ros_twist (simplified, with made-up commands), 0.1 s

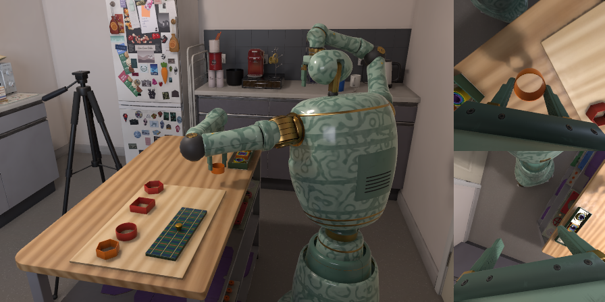R 387 -139 394, 0 0 -100, 0 100 0, 110. L 390 357 86, 0 1 -100, -8 100 1, 58. Base. Camera -877 953 695, 83 -42 -36, -46 -89 -2

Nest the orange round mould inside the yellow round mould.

right_twist: {linear: {x: 0.000, y: 0.000, z: 0.000}, angular: {x: 0.00, y: 0.00, z: 0.00}}
right_gripper: {position: 0.110}
left_twist: {linear: {x: 0.139, y: -0.199, z: -0.006}, angular: {x: 0.00, y: 0.00, z: 0.00}}
left_gripper: {position: 0.054}
cmd_vel: {linear: {x: 0.000, y: 0.000}, angular: {z: 0.00}}
